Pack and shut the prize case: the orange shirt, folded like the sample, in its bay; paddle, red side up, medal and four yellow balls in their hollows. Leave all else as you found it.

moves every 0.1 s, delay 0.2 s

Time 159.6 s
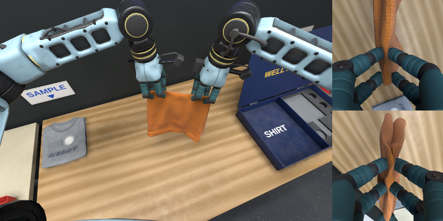C555 R526595329483599502490500401002t520494630i519512631m481509632r481492632e597554286 L493595333517599498489500401001t519506631i519489632m481490631r481511631e415554304 E506554

Lt500479488i500533479m500529482r500472483
R500500499 Lt500476486i500537476m500533479r500468480
Lt500474483i500540471m500536475r500465476
Lt500472481i500542467m500539471r500463472
Lt500471480i500544465m500540469r500462471
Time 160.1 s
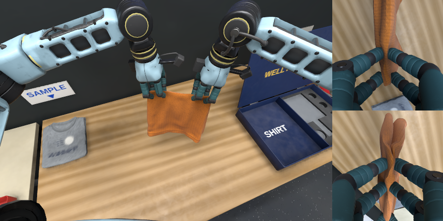C555 R526595330483598502490500400002t520494630i519512631m481509632r481492632e598554286 L494595333517599498489500401000t518506631i519490632m481490631r481509630e415554304 E506554

hold
B500497501
B500492503
B500485505
B500479507
B501474509
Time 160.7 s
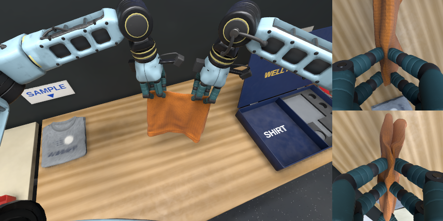C555 R526595329483599502490500400002t520494630i519512631m481509632r481492632e599554285 L494595333517598498489500401000t518506631i519490632m481490631r481509630e416554304 E506554

B501469511
B501463513
L500500499 B501458515
B501454517
